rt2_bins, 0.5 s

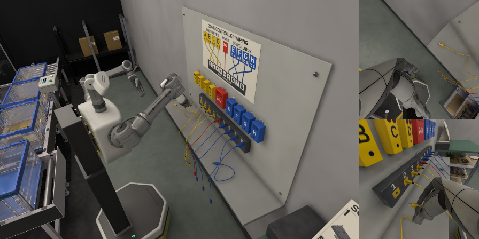R 679 48 927, 58 -1 -81, -15 -98 -9, 0, tips 18 38 122, 19 59 123, 7 48 68, -12 47 60. L 463 408 990, -23 -89 -38, -37 -28 89, 104, tips 9 10 133, 25 -112 135, 6 -113 135, -11 -113 131. Base. Camera -129 -1095 1856, 42 68 -60, 81 -58 -10

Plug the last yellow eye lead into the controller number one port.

0 159 107 128 129 130 105 255 128 128 128 128 128 128 128 128 128 128 128 128 128 128 128 128 128 128 0 128 128 128 128 128 128 128 128 128 128 128 128 128 128 128
